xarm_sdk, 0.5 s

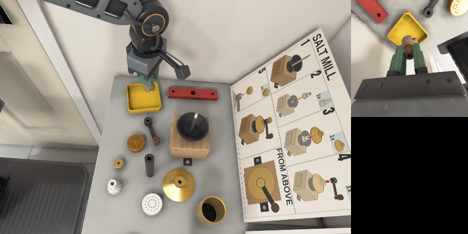R 545 273 901, 1 -1 -100, -39 -92 0, 18. Camera 596 -111 1380, 5 49 -87, 100 5 8
arm.set_servo_cartesian([545.0, 272.9, 900.5, 179.8, -0.4, -22.8])
arm.set_gripper_position(160)

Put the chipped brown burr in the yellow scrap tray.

arm.set_servo_cartesian([523.2, 292.4, 813.7, 180.2, -0.4, -19.6])
arm.set_gripper_position(3)
